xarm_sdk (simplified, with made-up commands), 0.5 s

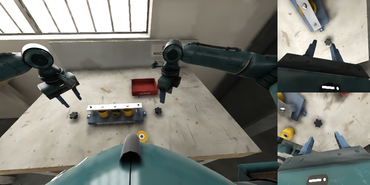R 414 -158 137, -7 -8 -99, 74 -67 1, 70. L 405 282 139, 0 0 -100, -75 66 0, 46. Base. Head -3 45. Camera 111 -5 467, 71 -4 -70, -6 -100 0
right.set_servo_cartesian([413.7, -158.1, 137.0, 179.7, 6.1, 48.1])
right.set_gripper_position(540)
left.set_servo_cartesian([404.9, 281.6, 139.5, -180.0, -0.2, -131.5])
left.set_gripper_position(356)
base.move(0.0, 0.0, 0.0)
head.move(-3.5, 44.6)

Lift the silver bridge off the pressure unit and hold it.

right.set_servo_cartesian([414.2, -158.2, 136.5, 179.7, 6.1, 48.2])
left.set_servo_cartesian([404.5, 207.4, 139.7, -179.8, -0.3, -188.3])
left.set_gripper_position(351)
base.move(-0.1, 0.1, 0.0)
